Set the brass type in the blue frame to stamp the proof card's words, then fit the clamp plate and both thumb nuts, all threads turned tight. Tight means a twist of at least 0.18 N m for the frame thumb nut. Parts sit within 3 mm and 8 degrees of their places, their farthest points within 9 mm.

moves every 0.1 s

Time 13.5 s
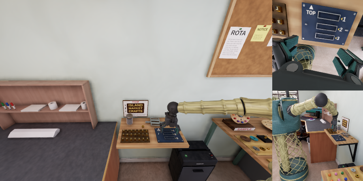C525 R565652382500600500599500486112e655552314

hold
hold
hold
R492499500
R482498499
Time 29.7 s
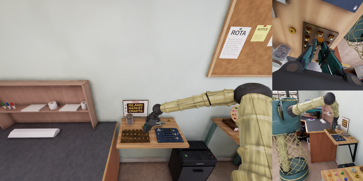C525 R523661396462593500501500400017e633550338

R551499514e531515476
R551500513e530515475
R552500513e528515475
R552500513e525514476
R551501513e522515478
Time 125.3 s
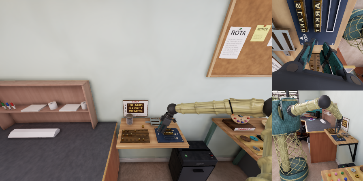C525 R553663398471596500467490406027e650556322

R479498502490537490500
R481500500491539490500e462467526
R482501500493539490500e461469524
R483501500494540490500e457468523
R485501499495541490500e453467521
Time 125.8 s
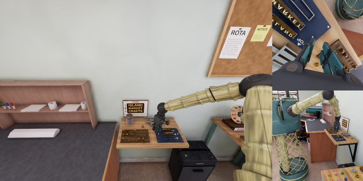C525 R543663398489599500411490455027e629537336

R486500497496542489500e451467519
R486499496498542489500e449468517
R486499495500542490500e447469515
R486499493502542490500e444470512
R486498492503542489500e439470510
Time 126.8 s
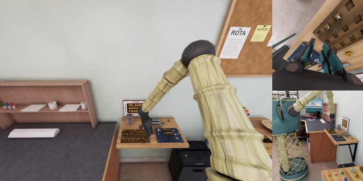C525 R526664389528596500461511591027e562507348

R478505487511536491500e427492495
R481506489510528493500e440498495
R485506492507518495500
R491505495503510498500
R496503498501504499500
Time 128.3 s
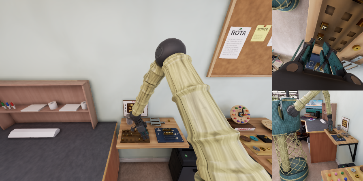C525 R519667385538593500499500600027e533505346

R500505500
R499510499
R499511499
R500510500e489505502
R500508500e486503500
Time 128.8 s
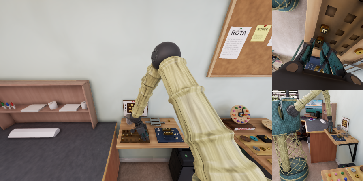C525 R519672384538593500499500600027e529508348

R499505500e486502498
R499503500e491500498
hold
hold
hold
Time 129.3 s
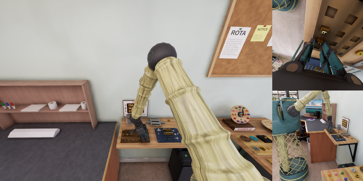C525 R519673385538593500499500600027e525509348

hold
hold
R499499499
hold
R499500500
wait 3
R500500499500500500482
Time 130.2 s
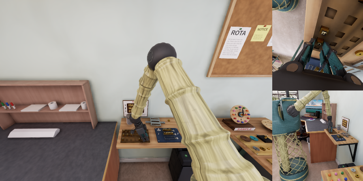C525 R518673385538593500499500600027e525509347

hold
hold
hold
R500495500
R500488500
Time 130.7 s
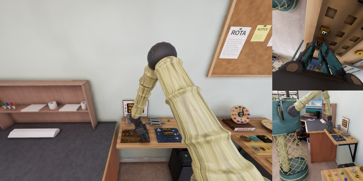C525 R519671384538593500499500600017e525508347

R503480501499496502500
R509475502496489504500e538482494
R517477504492479505500e559486498
R524485506490470507500e573494502
R526493507489465509500e580503503
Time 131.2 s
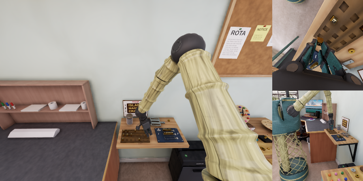C525 R526661387529596501463510592017e548502345

R526497507489461510500e583510502
R525500505490459510500e582517500
R523501504492458510500e579522496
R521502504494458510500e576525493
R520501504495458510500e573528489
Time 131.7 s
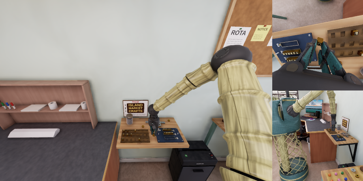C525 R539661389509600500407508536017e592511343

R520501503497458510500e569530486
R518501501499458511500e565530482
R518500500500458510500e561532480
R518499499502459510500e557536478
R518499499503460510500e555536475
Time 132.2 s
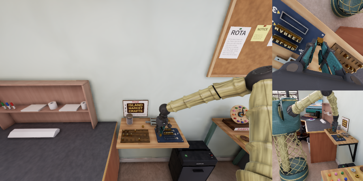C525 R549661390490599500409490460017e627529332

R519499498505461510500e551537473
R519498497506462510500e547538471
R520498496508462509500e545540468
R522499496509462509500e542542466
R525500496510462509500e539544464
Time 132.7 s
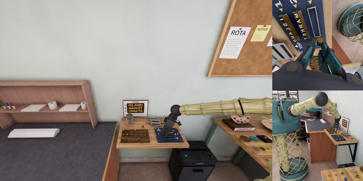C525 R561660388472596500461489409017e653550315

R527502496511463510500
R528507496510470508500
R528512497507481505500
R523514499504490502500
R515514500
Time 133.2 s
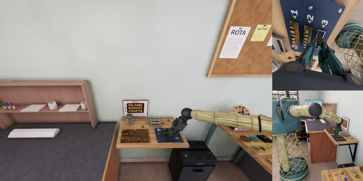C525 R575666387462592500501500400017e666571298

R507509500
hold
hold
R498499499
hold
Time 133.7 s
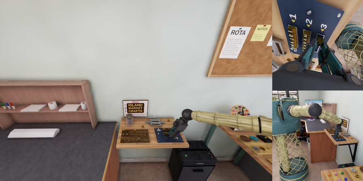C525 R576667387463593500500500400017e667571298

hold
hold
R501500501
hold
hold
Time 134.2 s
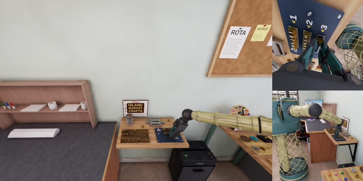C525 R577668387463593500500500400017e667572298

hold
R500500499
R501502500
R501503500
R500503500
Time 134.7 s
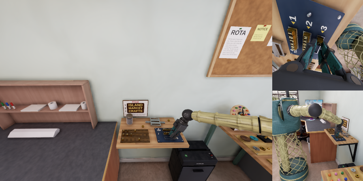C525 R577669387463593500500500400017e667572298

hold
R499500500
R499500499
R500501498
R500504499
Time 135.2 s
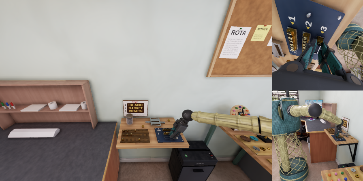C525 R577669387463593500500500400017e667572298

R500505500
R500503500
hold
hold
R500501499500500500510
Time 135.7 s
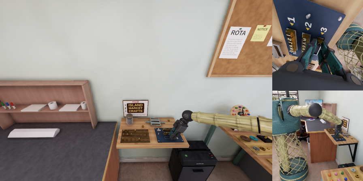C525 R578670388463593500501500400017e667572299

hold
hold
hold
R499496500
R498488500
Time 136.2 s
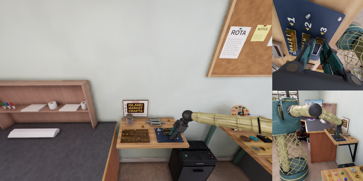C525 R578670387463593500500500400027e667572298

R492481502499503499500
R481478505496509498500
R469482509494517495500e480468529
R460491511492524493500e469463542
R456498512491527493500e460459548
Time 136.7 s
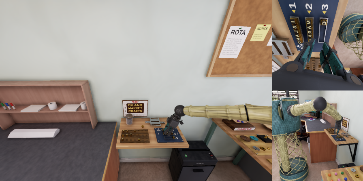C525 R563663391470595500471491405027e658560310

R456499513491530492500e452456549
R457500512492533491500e447458546
R460501512493534491500
R463501512494535492500
R464501512495538492500e435466536
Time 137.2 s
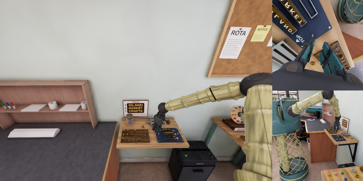C525 R542663399485599500419488443027e629536336

R463501511495539491500e432468532
R461499510497539490500e427470529
R461499508499540490500e424472523
R463499506500541490500e422474518
R464498505501540490500e422477513
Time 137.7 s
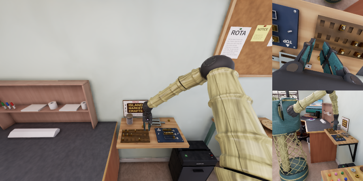C525 R522663403504600500401504515027e589521351

R463498505503540491500e421481509
R460498504505540491500e419484504
R459497503506540490500e418487499
R457496501507540490500e417491495
R455497500509540490500e417496491
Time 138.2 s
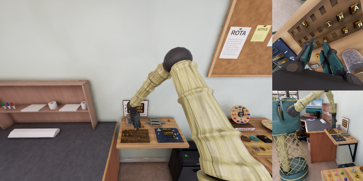C525 R500662405522597500441513579027e544513353

R453499500510538491500
R451501500511536491500
R455504501510531492500e430513487
R463508500509524494500e447516490
R475510500506515497500
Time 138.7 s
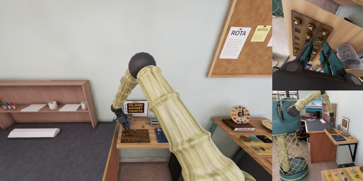C525 R477665406536593500495502600027e506517347

R485508501503507498500
R493504501502503499500
R497501500
hold
hold
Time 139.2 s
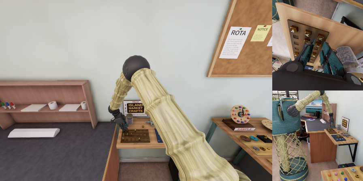C525 R474666406538593501499500600027e499520346

R501500500
hold
R500502500
R500507501
R501511501
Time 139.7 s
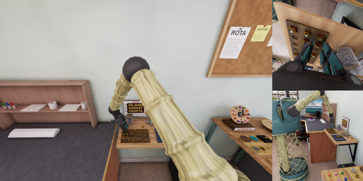C525 R474668407537593501499500600027e499521346

R500512501
R500510500
R500507499
R500504500
hold
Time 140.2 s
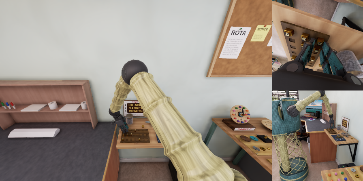C525 R474673407537593501499500600027e498525348

hold
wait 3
R500499499
hold
hold
hold
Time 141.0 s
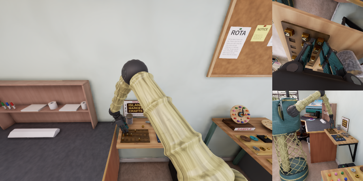C525 R474672407537593501499500600027e498524348

R500500500499500500482
hold
hold
R499500499
R499499499
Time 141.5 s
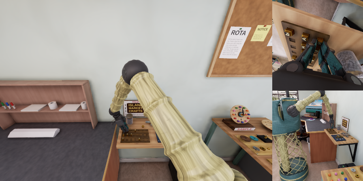C525 R474672407537593500499500600017e498525348

R500492499e504494499
R502483499500498500500e509488498
R510474499498493502500
R520471499494486504500
R534478499491475507500
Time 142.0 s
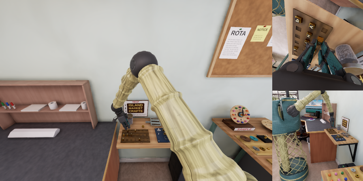C525 R480661406533594501483505598017e507516347

R545490498488466509500e575483514
R548498497488462509500e584492516
R545501498489460510500e585500514
R541502497491460510500e581505509
R539501496493460510500e583509505
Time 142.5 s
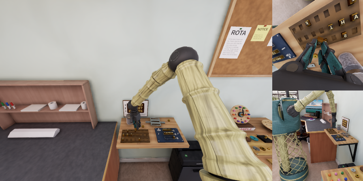C525 R504660404515599500420512558017e550512353

R538501495495460510500e582513502
R537501494496459510500e581517498
R536501493497458510500e580521493
R535501493499458510500e579525488
R535500492501458510500e578527483
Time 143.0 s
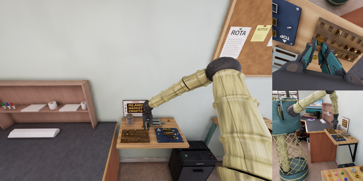C525 R524661401496600500401496483017e595522349

R535499490502459510500e575530478
R535499489504459510500e574533473
R537499488505460510500e572536468
R538498488506461510500e568537463
R538498487508463509500e562539460
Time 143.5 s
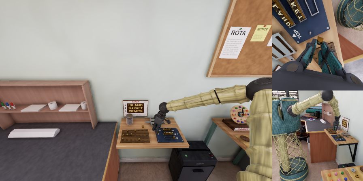C525 R544660395477597500442486420017e634540333

R538499487509465509500e557541457
R540500487509466509500e554544453
R542501487510467508500e549548451
R541505489509473507500
R536512491506483504500
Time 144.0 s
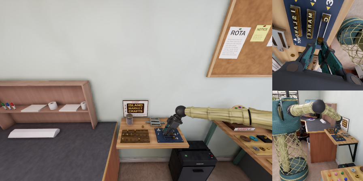C525 R566662388463593500495498400017e662565307

R527516495503491502500
R516514498
R507509499
R501503500
hold
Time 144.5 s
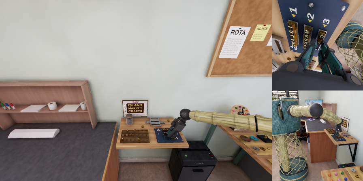C525 R572667387462593499501499400017e665572300

hold
R499500499
R500500499501499500500
hold
R503502500500500500500
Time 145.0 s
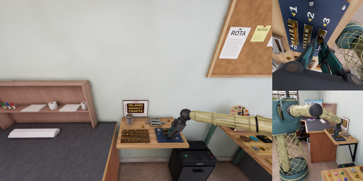C525 R573667387462593500501500400017e667572300

R503503500
R501503499
R500502499
R499501500
hold
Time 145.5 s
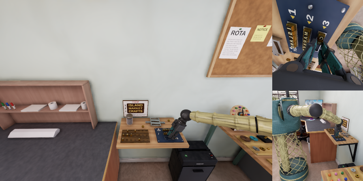C525 R574669388462593499501500400017e667573300

R500501499
R500502498
R500503499
R499504499
R499503500
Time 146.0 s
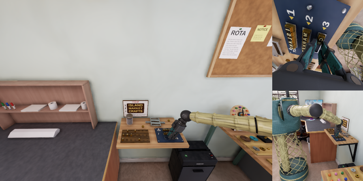C525 R574670387462593500501500400017e667573300

hold
hold
R500501499500500500510
hold
hold
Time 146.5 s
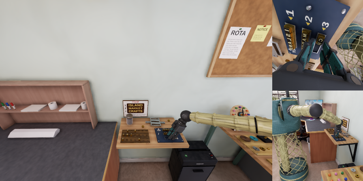C525 R574671387462593499501500400027e666573300

hold
R498495500
R498488500
R492483501499503499500
R481480503496510497500
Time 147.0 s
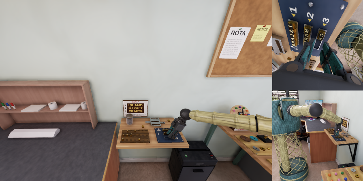C525 R572666388463593500497499400027e666572301

R468483507493518495500
R458491509491525493500e466457543
R454497509491530491500e457457549
R455500508491533491500
R457500508492535491500
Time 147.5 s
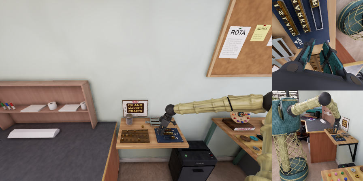C525 R549663392477597500446487417027e646550323

R460501508493536491500
R463501509494537491500e441466537
R465501508495538491500e438468533
R465501506496539491500e435469529
R463500505497541490500e429469526
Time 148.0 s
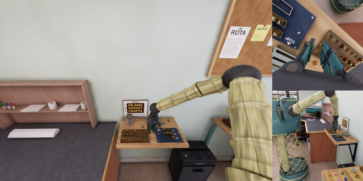C525 R530664397494600500403494475027e613530344

R463499504499541490500e426471522
R463498502501541490500e423474517
R464498501502542490500e422476511
R463498499504542490500e420479507
R461497499506541490500e419482502
